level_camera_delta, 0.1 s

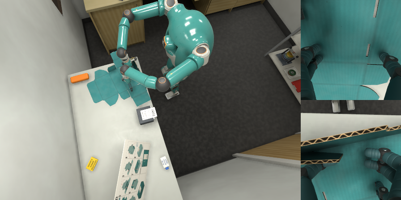R -173 1133 630, 22 97 -3, 33 -11 -94, 45, tips 0 -31 129, 12 31 131, -12 31 131. L -201 1127 487, -6 100 -2, 45 1 -89, 113, tips 0 65 146, 12 -65 147, -12 -64 147. Base. Camera 1145, -1 96 29, 100 1 0

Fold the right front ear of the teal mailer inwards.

R469497506499506507501t500499500i500499500m500500500 L502516499499500499497t500497501i500500501m500500500 B500500500
